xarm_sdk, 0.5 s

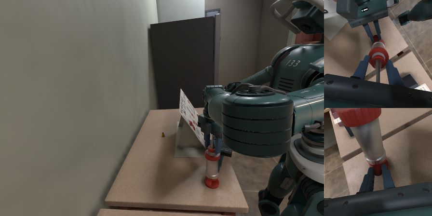R 342 142 44, 8 85 -52, 100 -10 0, 19. L 347 183 182, 1 0 -100, -82 58 -1, 42. Base. Camera 276 705 555, 43 -83 -36, -90 -42 -10
right.set_servo_cartesian([341.8, 142.2, 44.3, -179.8, -58.8, 84.2])
right.set_gripper_position(148)
left.set_servo_cartesian([346.9, 182.9, 181.6, -179.5, 0.0, -125.1])
left.set_gripper_position(321)
base.move(0.0, 0.0, 0.0)

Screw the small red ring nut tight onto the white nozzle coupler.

right.set_servo_cartesian([341.8, 142.1, 44.6, -179.7, -59.0, 83.9])
right.set_gripper_position(2)
left.set_servo_cartesian([347.3, 182.8, 181.8, -179.6, 0.0, -120.6])
left.set_gripper_position(275)
base.move(0.0, -0.2, 0.0)
